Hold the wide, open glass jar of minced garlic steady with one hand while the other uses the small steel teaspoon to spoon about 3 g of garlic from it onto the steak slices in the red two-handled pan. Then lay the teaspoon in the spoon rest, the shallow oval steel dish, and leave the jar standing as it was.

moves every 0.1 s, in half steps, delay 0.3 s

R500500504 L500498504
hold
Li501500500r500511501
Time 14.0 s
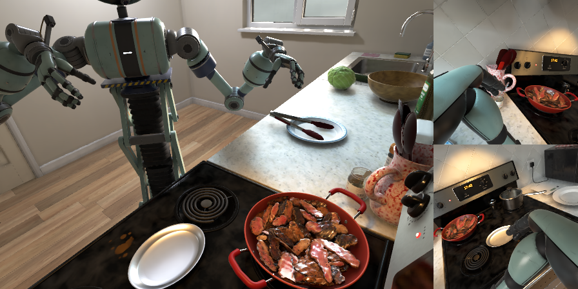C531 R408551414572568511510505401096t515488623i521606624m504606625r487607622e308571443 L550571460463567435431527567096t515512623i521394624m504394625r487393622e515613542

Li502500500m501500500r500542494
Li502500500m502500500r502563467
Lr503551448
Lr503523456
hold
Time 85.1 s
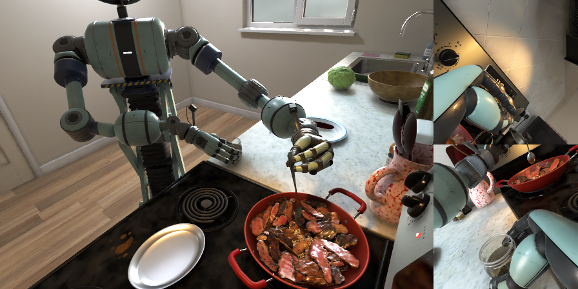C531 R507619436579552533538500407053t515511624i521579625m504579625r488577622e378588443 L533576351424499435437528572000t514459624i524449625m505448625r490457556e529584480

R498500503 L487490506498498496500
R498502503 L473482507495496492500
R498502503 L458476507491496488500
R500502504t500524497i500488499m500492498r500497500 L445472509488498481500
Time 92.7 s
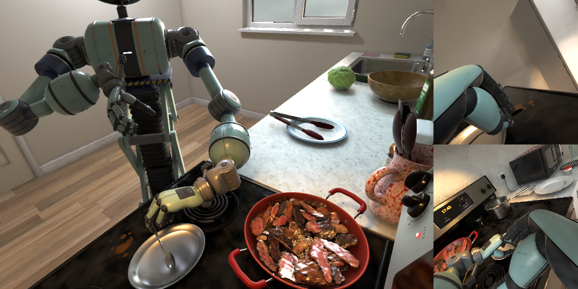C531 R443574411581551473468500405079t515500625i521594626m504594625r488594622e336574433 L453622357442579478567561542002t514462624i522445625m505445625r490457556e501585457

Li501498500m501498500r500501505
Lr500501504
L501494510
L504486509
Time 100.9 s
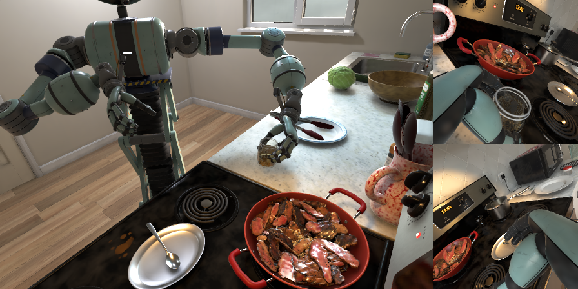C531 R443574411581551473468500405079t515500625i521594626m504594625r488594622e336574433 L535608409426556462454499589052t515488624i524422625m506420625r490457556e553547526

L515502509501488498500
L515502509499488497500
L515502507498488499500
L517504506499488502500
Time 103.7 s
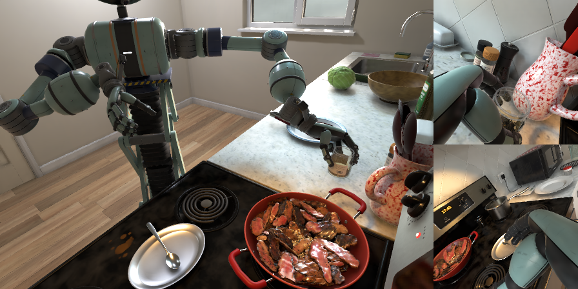C531 R443574411581551473468500405079t515500625i521594626m504594625r488594622e336574433 L586612396513561422401500484052t515488624i524422625m506420625r490457556e552548507

L509522470500490500500e471536429
L506516478500494500500e473534440
L503510488500496500500e477528449
L502502497500496500500e481518463
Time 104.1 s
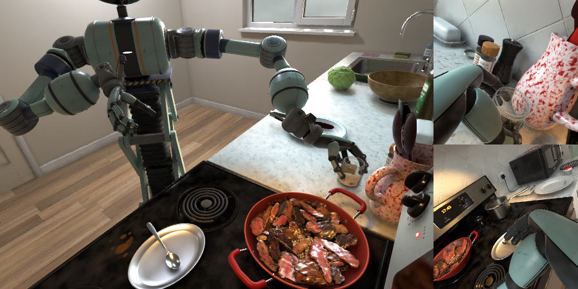C531 R443574410581551473468500405079t515500625i521594626m504594625r488594622e336574433 L590617389521561424404500473052t515488624i524422625m506420625r490457556e548552496

Le485518467
hold
hold
hold
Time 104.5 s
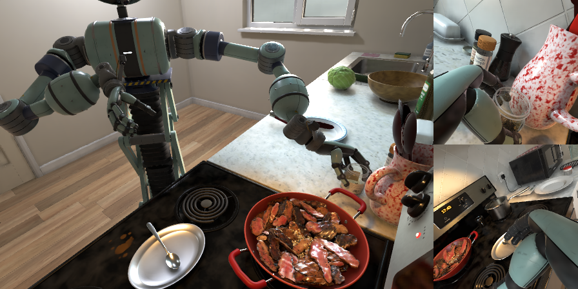C531 R443574411581551473468500405079t515500625i521594626m504594625r488594622e336574433 L590618386523561424404500471052t515488624i524422625m506420625r490457556e546555493

hold
L498498503
L498502503
L500504504
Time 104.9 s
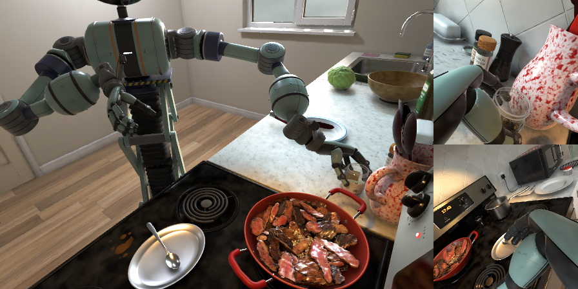C531 R443574411581551473468500405079t515500625i521594626m504594625r488594622e336574433 L590618386523561424404500471052t515488624i524422625m506420625r490457556e547555493

L500506504
L500506504e485524475
L498506503e484528476
L499506506e485524475
R498498503 L498496503e487508476
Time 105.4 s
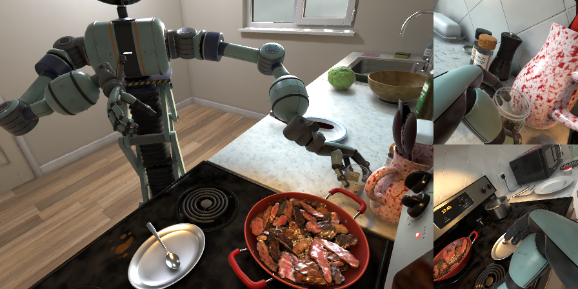C531 R443574411581551473468500405079t515500625i521594626m504594625r488594622e336574433 L590620386523561424404500471052t515488624i524422625m506420625r490457556e546557492

Le487506471
hold
L500498504
hold
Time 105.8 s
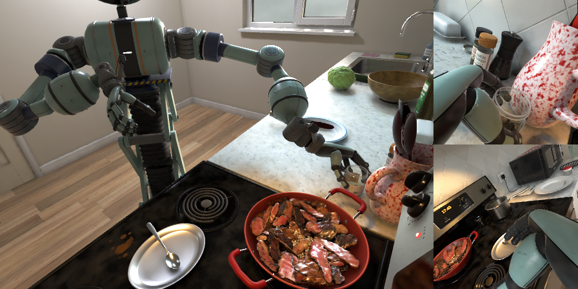C531 R442574411581551473468500405079t515500625i521594626m504594625r488594622e336574433 L590620386523561424404500471052t516488624i524422625m506420625r490457556e546557493

hold
Lt501477496i499511498m500512497
Lt500492499i500504499m500504499
Lt500501500i500499500m500499500
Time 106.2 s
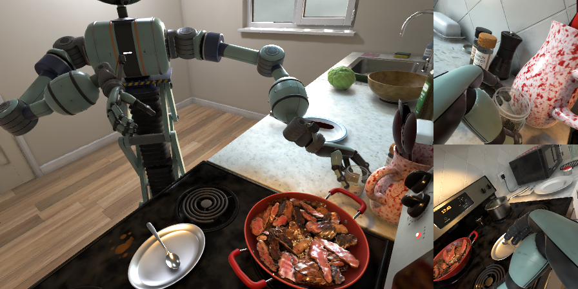C531 R442574411581551473468500405079t515500625i521594626m504594625r488594622e336574433 L590620386523561424404500471052t516488624i524422625m506420625r490457556e546557493

hold
Li500499500m500499500
Lt501500500i500499500m500499500
Lt501502500i500497500m500497500
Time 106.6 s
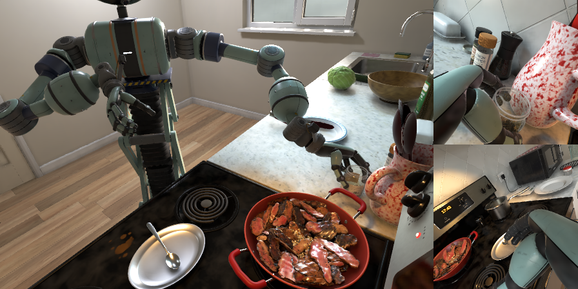C531 R442574411581551473468500405079t515500625i521594626m504594625r488594622e336574433 L590620386523561424404500471055t515490624i524421625m506419625r490457556e546557493

Lt500505500i500493500m500494500r500501503
Lt499508500i500490500m500491500r500501505
Li500491500m500492500r500501505
Lm500496500r500501505
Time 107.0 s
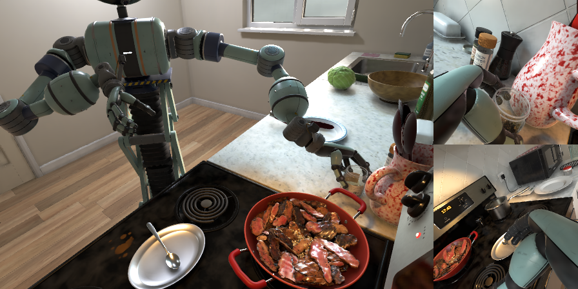C531 R442574411581551473468500405079t515500625i521594626m504594625r488594622e336574433 L590620386523561424404500471061t516492624i524417625m506415625r490457557e546557493

Lt500501500r500501504
L499498506r500501504
L497492512
L496486519
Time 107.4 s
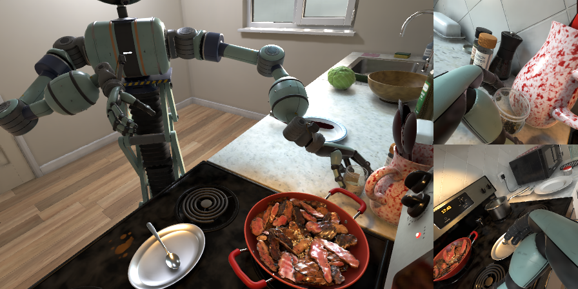C531 R442574411581551473468500405079t515500625i521594626m504594625r488594622e336574433 L590620386523561424404500471075t515499624i524408625m506408625r490459564e546557493

L491478527
L488472535
L488462544
L485456552
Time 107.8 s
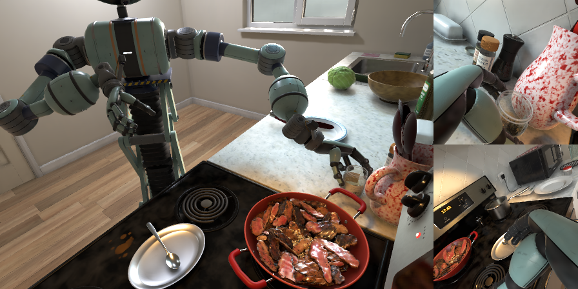C531 R442574410581551473468500405079t515500625i521594626m504594625r488594622e336574433 L589618389523561424404500471075t515499624i524408625m506408625r490459566e548556497

L482452557
L483448560
L485448556
L486452550
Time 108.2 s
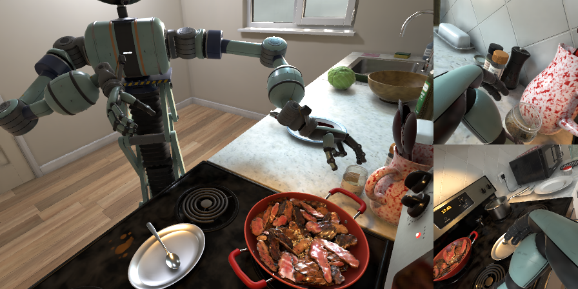C531 R442574411581551473468500405079t515500625i521594626m504594625r488594622e336574433 L586609399523561424404500471075t515499624i524408625m506408625r490459566e552551508

L489462538
L492474525
L496488514
hold
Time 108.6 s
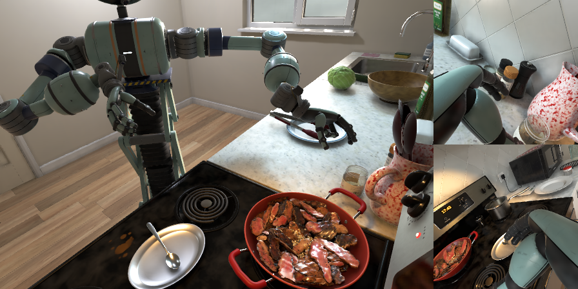C531 R442574411581551473468500405079t515500625i521594626m504594625r488594622e336574433 L583598410523561424404500471075t515499624i524408625m506408625r490459566e553547520

hold
hold
hold
hold
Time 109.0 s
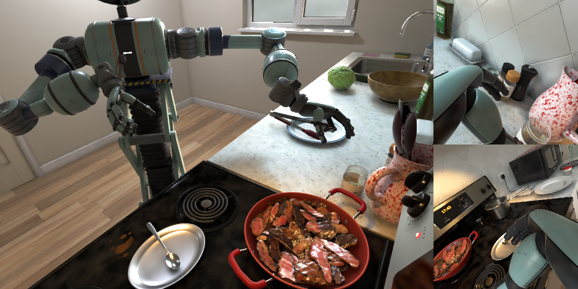C531 R442574410581551473468500405079t515500625i521594626m504594625r488594622e336574433 L583598411523561424404500471075t515499624i524408625m506408625r490459566e553546522

hold
hold
hold
hold
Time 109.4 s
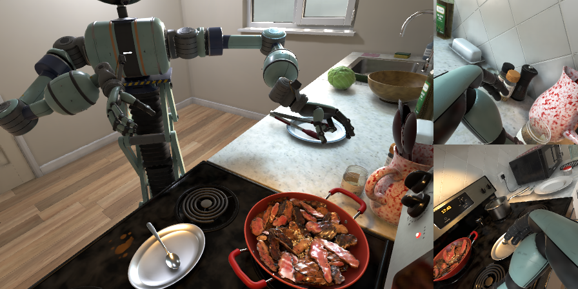C531 R442574411581551473468500405079t515500625i521594626m504594625r488594622e336574433 L583598411523561424404500471075t515499624i524408625m506408625r490459566e553546522

hold
hold
hold
hold
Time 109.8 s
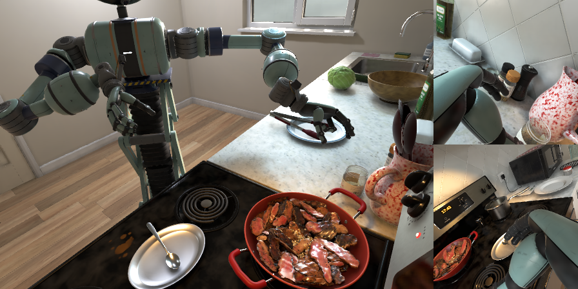C531 R442574411581551473468500405079t515500625i521594626m504594625r488594622e336574433 L583598411523561424404500471075t515499624i524408625m506408625r490459566e553546522

done
